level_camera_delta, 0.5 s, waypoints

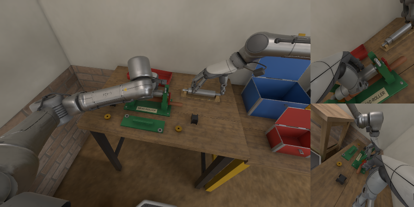R 231 409 442, 0 100 0, -98 0 19, 104, tips 9 -10 133, 25 113 135, 6 112 135, -11 109 132. L -12 474 503, 0 100 0, -23 0 -97, 26, tips 15 -29 134, 26 -72 135, 6 -72 135, -11 -73 131. Base. Head 9 47. Camera 572, 0 74 67, 100 0 0

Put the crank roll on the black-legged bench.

R500500500500500500478t503514501i500487501m500487500r500488499 L500456501499500500485t505458480i497525491m500514494r500508497 B500500500
